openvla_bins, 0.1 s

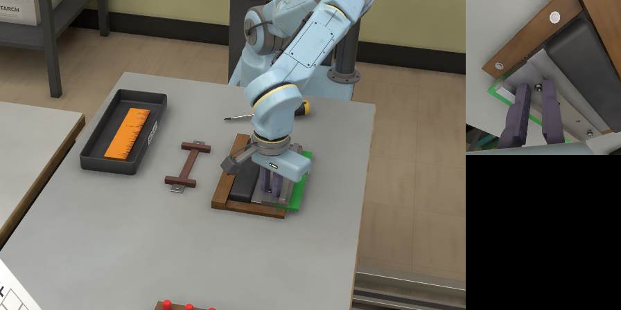R 65 57 1444, -3 82 58, -78 -38 50, 15. Camera 903, 3 -82 -57

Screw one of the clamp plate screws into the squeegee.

128 128 128 128 128 128 52
